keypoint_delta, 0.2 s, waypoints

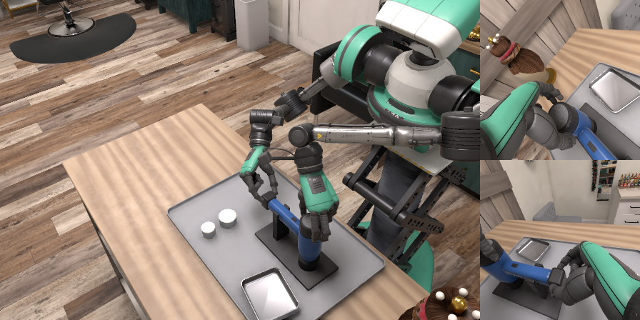R 27 823 779, 41 72 -56, -81 1 -59, 19, tips 15 23 124, 15 68 125, 6 45 63, -10 43 56, -22 42 51. L 125 781 636, 0 100 0, -29 -1 96, 69, tips 15 -4 124, 24 -89 125, 6 -89 125, -10 -40 65, -21 -39 59. Base. Camera 957, -4 66 75, 100 6 0

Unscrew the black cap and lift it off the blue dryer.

R500500500488501492512500509t501519495i503483495m500500501r500500500l501500501 L500499500546501506454501493t500500500i500500500m500500500r500500500l500500500 B500500500
